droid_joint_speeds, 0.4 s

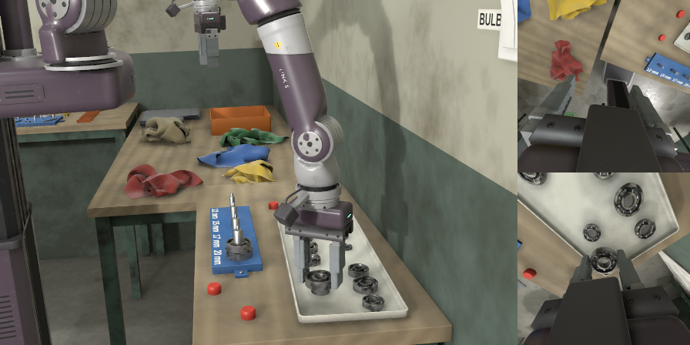R joints 39 63 28 71 1 17 -87, 387 -453 53, 1 0 -100, 74 -68 1, 46. L joints 11 12 15 122 0 30 -11, 361 247 333, 0 1 -100, 0 -100 -1, 94. Torso joints 917. Base. Camera 82 -1241 473, 25 93 -28, 96 -27 -4

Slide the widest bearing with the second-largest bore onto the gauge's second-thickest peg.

[-0.38, -0.61, 0.34, 0.71, -0.01, -0.45, 0.55, 0.64, -0.01, 0.00, 0.00, 0.00, 0.00, 0.00, 0.01, 0.00, 0.000, 0.000, 0.000, 0.000]
